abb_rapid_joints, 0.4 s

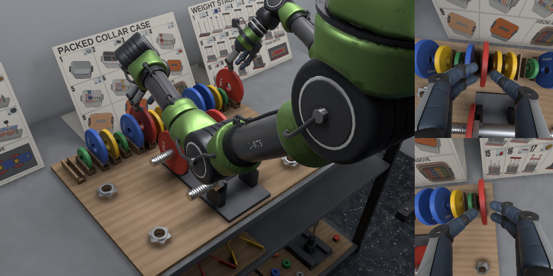R joints 13 39 63 44 -91 75, 762 -289 162, 37 0 -93, -1 -100 0, 21, tips 0 -19 146, 12 18 146, -12 18 146. L joints -9 39 64 37 -78 91, 766 56 163, 38 0 -93, -1 -100 -1, 20, tips 0 19 146, 12 -18 146, -12 -19 146. Torso joints 650. Base. Camera -105 629 870, 57 -53 -62, -66 -75 4
T_ROB_R: MoveAbsJ [13.0,39.2,63.1,43.6,-90.6,74.7], vmax, fine, tool0;
T_ROB_R: g_MoveTo 20.5;
T_ROB_R: Set_thumb [0.0,-19.3,145.5];
T_ROB_R: Set_index [11.5,18.3,146.4];
T_ROB_R: Set_middle [-11.5,18.2,146.3];
T_ROB_L: MoveAbsJ [-8.9,38.6,64.4,37.1,-77.8,90.5], vmax, fine, tool0;
T_ROB_L: g_MoveTo 20.4;
T_ROB_L: Set_thumb [0.0,19.0,145.6];
T_ROB_L: Set_index [11.5,-18.4,146.1];
T_ROB_L: Set_middle [-11.5,-18.5,146.5];
Set_torso [649.7];
Set_base [0.0,0.0,0.0];

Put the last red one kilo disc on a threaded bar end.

T_ROB_R: MoveAbsJ [12.9,39.4,62.8,43.5,-90.3,74.6], vmax, fine, tool0;
T_ROB_R: g_MoveTo 20.3;
T_ROB_R: Set_thumb [0.0,-19.2,145.6];
T_ROB_R: Set_index [11.5,18.2,146.4];
T_ROB_R: Set_middle [-11.5,18.1,146.3];
T_ROB_L: g_MoveTo 20.5;
T_ROB_L: Set_thumb [0.0,19.3,145.6];
T_ROB_L: Set_index [11.5,-18.9,146.0];
T_ROB_L: Set_middle [-11.5,-19.0,146.2];
Set_base [0.1,0.0,0.0];
